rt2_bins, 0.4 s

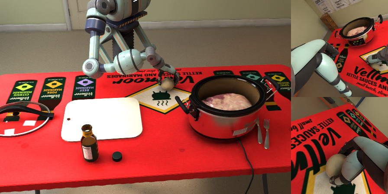R 505 -171 44, 1 -1 -100, 61 79 0, 65, tips 15 9 124, 21 88 125, 4 90 125, -12 85 122. L 382 -48 470, 0 0 -100, -100 0 0, 96, tips 15 12 123, 21 -106 124, 4 -106 125, -13 -107 122. Camera 1198 -1227 956, -48 61 -63, 77 64 2

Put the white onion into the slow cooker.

0 128 128 185 128 128 128 121 128 128 128 128 128 128 128 128 128 128 126 128 128 128 128 128 128 128 0 128 128 128 128 128 128 128 128 128 128 128 128
